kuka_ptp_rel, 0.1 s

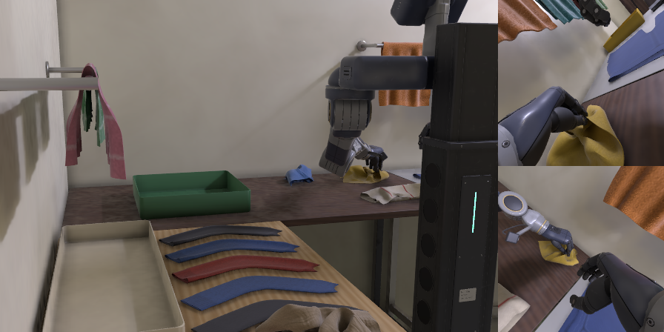R joints 57 50 -35 87 65 -88 -19, 542 -330 142, 9 26 -96, 92 34 18, 40, tips 15 19 124, 21 74 126, 4 74 126, -13 75 122, -28 77 109. L joints -19 58 -28 31 66 -23 -55, 688 -200 42, 42 -35 -84, -45 73 -52, 0, tips 14 -44 125, 21 -56 127, 4 -47 126, -13 -47 121, -28 -49 109. Torso joints 475. Base. Camera -1263 833 468, 95 -25 -19, -25 -97 0

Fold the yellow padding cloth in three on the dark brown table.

R: GRIP(40.3)
L: PTP_REL {A1 0.12, A2 -0.19, A3 -0.14, A4 0.65, A5 -1.10, A6 0.22, A7 1.80}
